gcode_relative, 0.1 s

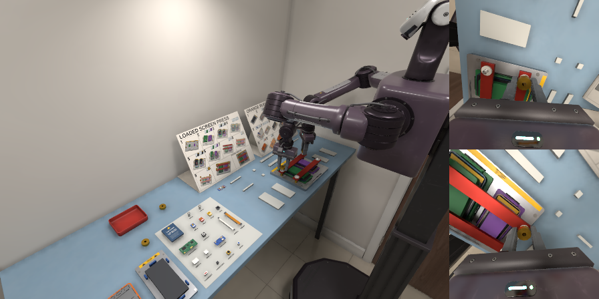R 459 -218 68, 0 0 -100, 69 -72 0, 27. L 458 0 67, 0 0 -100, 99 16 0, 29. Base. Camera -40 921 774, 61 -61 -51, -71 -70 -1

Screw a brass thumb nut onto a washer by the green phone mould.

T1 G91 G1 X-0.3 Y0.3 Z-0.1 A0.3 B0.2 C-11.8 S21.3
T2 G91 G1 X0.0 Y0.0 Z0.0 A0.0 B0.1 C-12.1 S20.5
